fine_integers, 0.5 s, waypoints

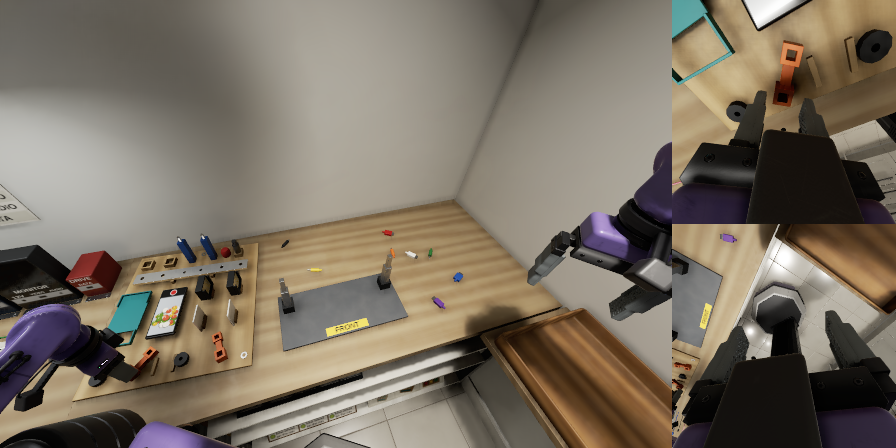R 406 -288 357, 0 0 -100, -34 -94 0, 94. L 186 540 57, 0 0 -100, -21 -98 0, 42. Base. Camera 130 19 682, 71 17 -69, 23 -97 0
40627,-28823,35719,30934,-5430,66,9400,18625,54007,5719,31202,-3318,17,4152,0,0,0

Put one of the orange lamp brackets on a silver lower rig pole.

40649,-28821,35721,30932,-5430,63,9400,18767,54101,2781,31201,-3314,7,4152,0,-1,-3
